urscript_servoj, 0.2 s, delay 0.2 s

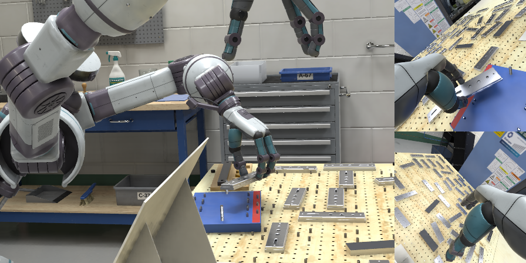R joints 32 116 32 52 112 -92 -22, 561 -810 444, 0 0 -100, 100 0 0, 119, tips 21 -14 152, 30 130 154, 6 130 155. L joints 141 5 -89 99 74 -61 55, 631 -347 104, 2 -9 -100, -66 75 -8, 33, tips 22 -33 152, 33 -86 154, 9 -86 154. Torso joints 275. Camera 264 -1883 521, 15 97 -19, 99 -16 -6
servoj([0.5573, 2.0160, 0.5631, 0.9078, 1.9572, -1.6123, -0.3838]) # right
rq_move(0) # right
set_thumb([0.021, -0.014, 0.152]) # right
set_index([0.030, 0.130, 0.154]) # right
set_middle([0.006, 0.130, 0.155]) # right
servoj([2.4589, 0.0857, -1.5453, 1.7254, 1.2884, -1.0649, 0.9523]) # left
rq_move(185) # left
set_thumb([0.022, -0.033, 0.152]) # left
set_index([0.033, -0.086, 0.154]) # left
set_middle([0.009, -0.086, 0.154]) # left
set_torso([0.275])

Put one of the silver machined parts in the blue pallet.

servoj([0.5583, 2.0182, 0.5642, 0.9040, 1.9584, -1.6144, -0.3854]) # right
servoj([2.3824, 0.0551, -1.4788, 1.6568, 1.4902, -0.9349, 0.4307]) # left
rq_move(217) # left
set_thumb([0.024, -0.063, 0.143]) # left
set_index([0.032, -0.070, 0.150]) # left
set_middle([0.008, -0.070, 0.148]) # left
set_torso([0.273])
